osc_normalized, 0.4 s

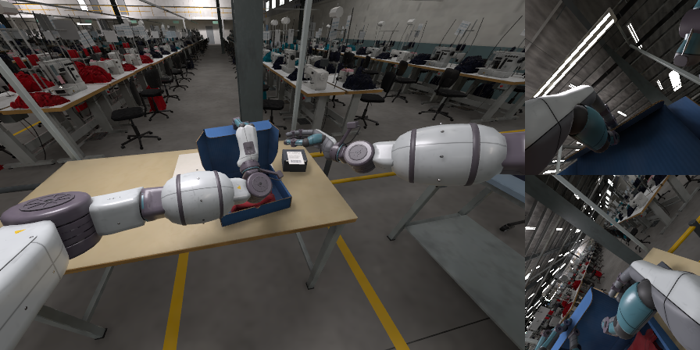R 790 -240 259, 39 92 -11, 90 -40 -16, 45, tips 21 25 153, 30 91 155, 6 90 154. L 845 -59 290, 98 17 -10, -10 -2 -100, 0, tips 22 -47 153, 29 -66 155, 5 -66 154. Base. Camera 220 -17 575, 76 -15 -63, -20 -98 0

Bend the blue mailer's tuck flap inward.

[0.000, 0.000, 0.000, 0.000, 0.000, 0.000, 0.24, 0.000, 0.000, 0.000, 0.000, 0.000, 0.000, 0.000, 0.000, 0.000, 0.006, 0.002, -0.037, 0.013, -0.052, -0.003, 1.00, 0.007, -0.018, -0.011, 0.003, -0.011, 0.009, 0.000, 0.000, 0.000, 0.000, 0.000, 0.000]
